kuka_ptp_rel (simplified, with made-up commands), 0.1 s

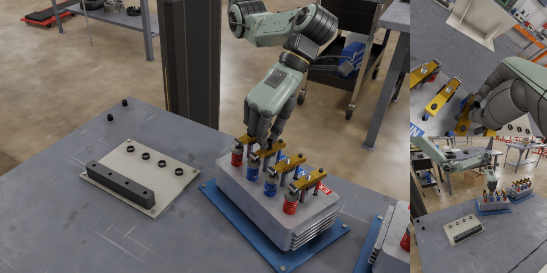R joints 11 37 76 -36 -96 60, 713 -246 197, 0 -3 -100, 16 -99 3, 4, tips 18 40 150, 22 71 150, 9 54 84, -13 51 74. Torso joints 758. Base. Camera 1205 -687 703, -69 39 -61, 50 87 -1

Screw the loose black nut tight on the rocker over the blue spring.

GRIP(7.4)
SET_thumb({thumb_x -0.5, thumb_y -3.3, thumb_z 0.3})
SET_index({index_x -0.6, index_y 3.2, index_z 0.1})
